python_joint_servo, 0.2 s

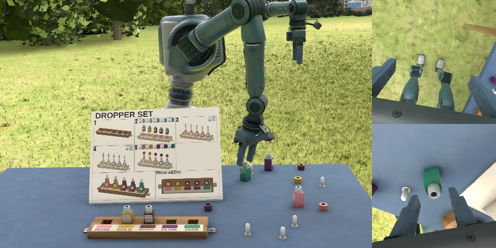R joints -52 137 -21 120 -31 14 26, 224 -392 73, -19 17 -97, -65 -76 0, 44. L joints 108 23 -94 91 -73 92 -112, 460 62 351, 0 0 -100, 0 -100 0, 110. Torso joints 475. Base. Camera 169 -1948 612, -9 96 -25, 100 8 -4
right.servo_j([-0.906, 2.398, -0.371, 2.092, -0.541, 0.244, 0.452])
right.gripper.move(0.044)
left.servo_j([1.888, 0.401, -1.649, 1.587, -1.279, 1.613, -1.960])
left.gripper.move(0.110)
torso.move(0.475)
base.move(0.000, 0.000, 0.000)

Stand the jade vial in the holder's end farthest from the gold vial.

right.servo_j([-1.016, 2.381, -0.314, 2.045, -0.546, 0.202, 0.454])
left.servo_j([1.888, 0.401, -1.649, 1.588, -1.278, 1.613, -1.959])
